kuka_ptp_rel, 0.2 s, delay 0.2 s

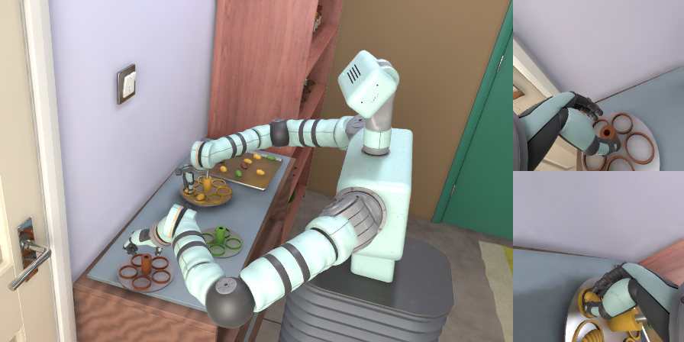R joints 70 36 -61 84 79 -127 152, 588 -173 47, 0 0 -100, 60 -80 -1, 16, tips 13 24 105, 17 52 106, 3 54 105. L joints 54 67 -53 112 62 -66 102, 551 209 86, 7 -36 -93, -98 -21 0, 45, tips 13 -10 104, 18 -68 106, 4 -68 105. Torso joints 223. Base. Camera 94 1142 948, 18 -85 -50, -95 -27 12

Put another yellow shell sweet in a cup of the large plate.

R: GRIP(1.4)
L: GRIP(45.3)
